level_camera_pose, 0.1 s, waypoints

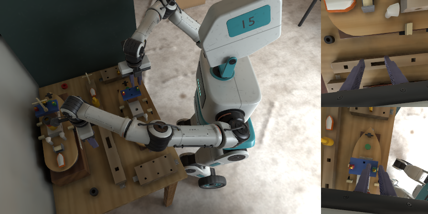R -117 821 666, -6 99 15, 93 0 38, 22. L -292 874 398, 1 100 1, -42 0 91, 56. Base. Camera 1011, 0 84 54, 100 0 0
R471705417494599515593500538022 L427719350501600501458500591056 B500500500

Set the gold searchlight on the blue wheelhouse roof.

R461708432493599516592500539038
